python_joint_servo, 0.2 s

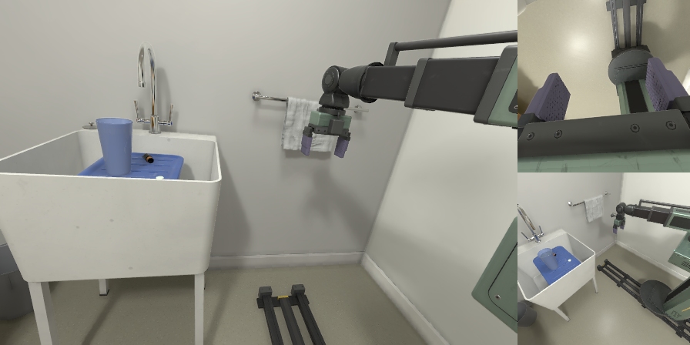R joints -15 88 90 0 -90 15, 609 147 421, 0 0 -100, 0 -100 0, 94. Torso joints 685. Base. Camera 30 469 563, 91 -23 -34, -20 -97 13
arm.servo_j([-0.257, 0.088, 0.090, 0.000, -1.571, 0.257])
arm.gripper.move(0.094)
torso.move(0.685)
base.move(0.000, 0.000, 0.000)

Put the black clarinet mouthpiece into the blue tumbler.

base.move(0.063, 0.000, 0.000)
